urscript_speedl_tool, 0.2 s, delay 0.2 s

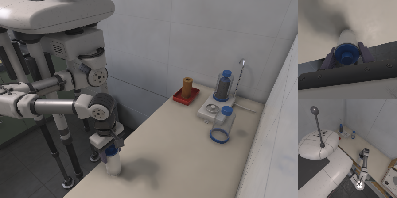R -141 558 438, 1 100 1, -62 1 -78, 56. Base. Camera 658, 0 58 82, 100 0 0

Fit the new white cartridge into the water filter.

speedl(in_tool([0.016, -0.045, -0.057, 0.00, 0.00, 0.00]), a=5)
rq_move(133)
set_base([0.000, 0.000, 0.00])
